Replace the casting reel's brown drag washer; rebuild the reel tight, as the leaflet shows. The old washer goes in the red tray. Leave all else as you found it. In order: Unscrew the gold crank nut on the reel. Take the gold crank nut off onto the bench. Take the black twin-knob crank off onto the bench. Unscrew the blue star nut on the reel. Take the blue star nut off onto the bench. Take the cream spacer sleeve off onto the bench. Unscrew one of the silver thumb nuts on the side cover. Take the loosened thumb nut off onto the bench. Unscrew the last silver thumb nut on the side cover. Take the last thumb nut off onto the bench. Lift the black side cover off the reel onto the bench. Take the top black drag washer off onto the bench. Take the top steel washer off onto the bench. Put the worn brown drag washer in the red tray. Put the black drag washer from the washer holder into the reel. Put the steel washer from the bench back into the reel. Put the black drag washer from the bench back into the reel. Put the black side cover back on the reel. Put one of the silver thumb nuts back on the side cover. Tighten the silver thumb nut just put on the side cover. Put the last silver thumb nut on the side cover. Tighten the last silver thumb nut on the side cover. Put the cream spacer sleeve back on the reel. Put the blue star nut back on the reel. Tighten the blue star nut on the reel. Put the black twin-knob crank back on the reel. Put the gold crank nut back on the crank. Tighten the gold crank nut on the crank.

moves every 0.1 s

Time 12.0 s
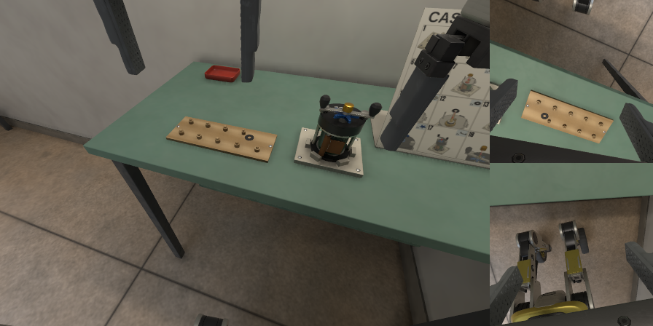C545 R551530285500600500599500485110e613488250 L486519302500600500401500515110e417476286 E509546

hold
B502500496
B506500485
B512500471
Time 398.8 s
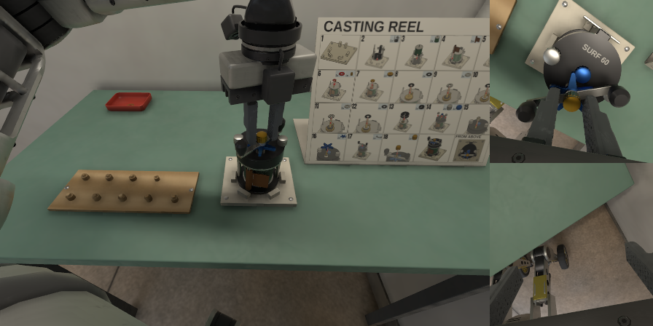C544 R616531278500600500593500463110e624504212 L507550315500600500591500542026e436504320 E522545

L500500500500442500500
L500499500500442500500
L500500500500442500500e499490496
L501500501500442500500
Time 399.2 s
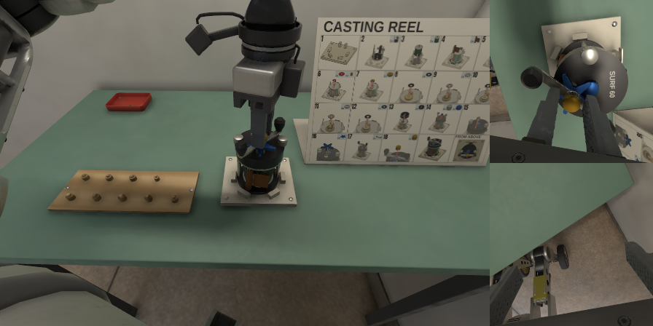C544 R617531278500600500593500463110e624504212 L507550315500600500526500597026e435500318 E522545

L500500500500442500500
L500500500500442500500e499489495
L500500500500442500500
L500500501500442500500
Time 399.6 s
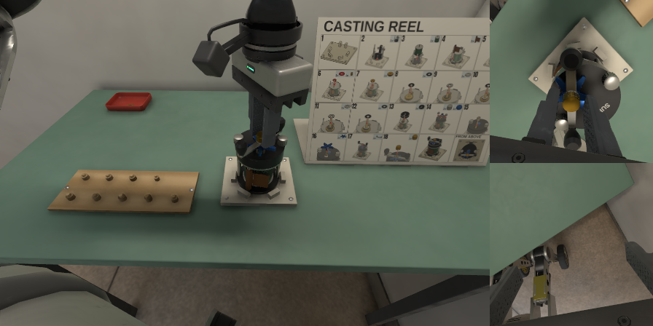C544 R617531278500600500593500463110e624504212 L507550315500600500442500581026e435495316 E522545

L499500501500442500500e499488494
L500500500500442499500
L500500499500442499500e500487493
L499500500500442500500
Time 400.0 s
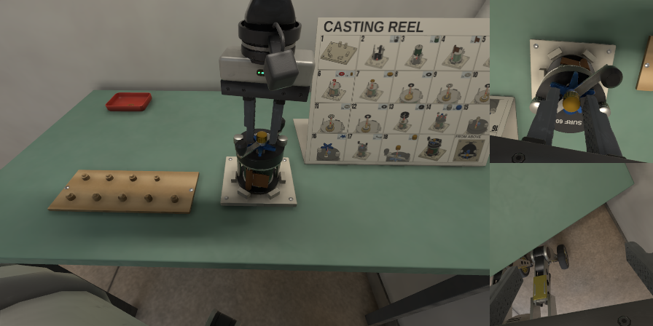C544 R616531278500600500593500463110e624504212 L507550315500600500400500507026e435490314 E522545

L499499500500442500500
L500500500500442500500e502486491
L500500500500442500500
L500500500500442500500
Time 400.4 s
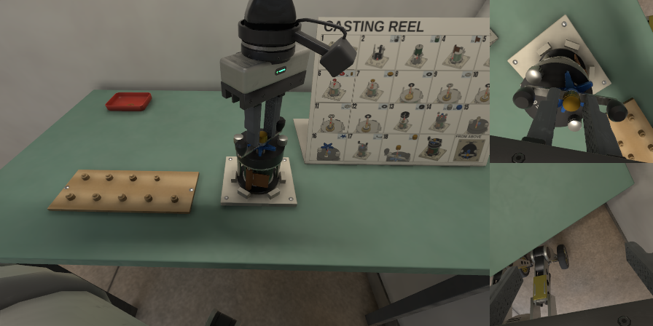C544 R617531278500600500593500463110e624504212 L507550315500600500431500428026e436484310 E522545

L500500500500445500500e503485490
L500500500500466500500
L500499500500488500500
hold
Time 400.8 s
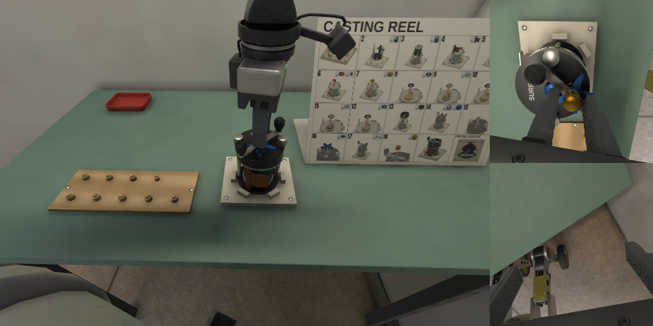C544 R616531278500600500593500463110e624504212 L507550315500600500477500403026e437480307 E522545

L500500500
L500500499500501500474
hold
hold
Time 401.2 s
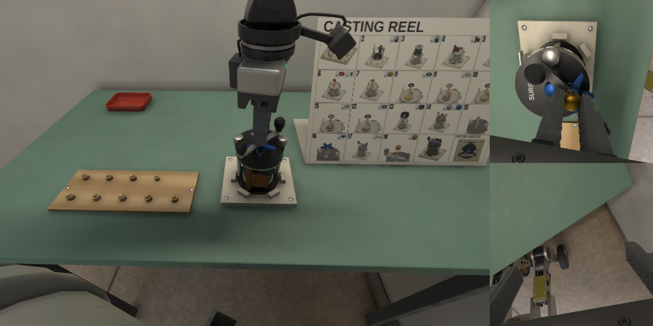C544 R616531278500600500593500463110e624504212 L507550315500600500476500403016e437480307 E522545

hold
L500500500500504500500
L500501500500524500500
L500501500500546500500
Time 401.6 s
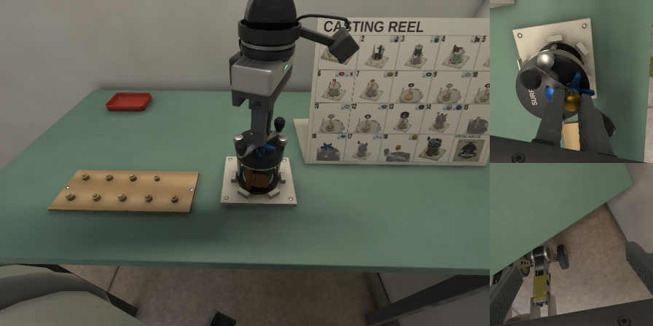C544 R617531278500600500593500463110e624504212 L507550315500600500453500412016e436482308 E522545

L500501500500556500500e497513509
L500501500500559500500
L500501500500559500500
L500501500500558500500e498513508
